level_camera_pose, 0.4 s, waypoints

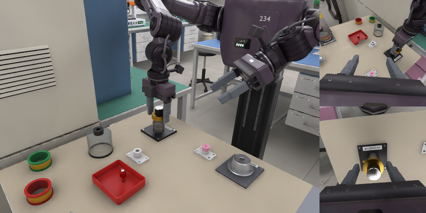R -3 370 690, 0 100 0, 68 0 -73, 67. L 156 233 561, -81 59 -5, -6 0 100, 70. Base. Camera 437, 0 44 90, 100 -1 0
R499592423500600500568500427067 L539558390419559495494500600070 B500500500

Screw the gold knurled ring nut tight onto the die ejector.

R499592423500600500568500426070
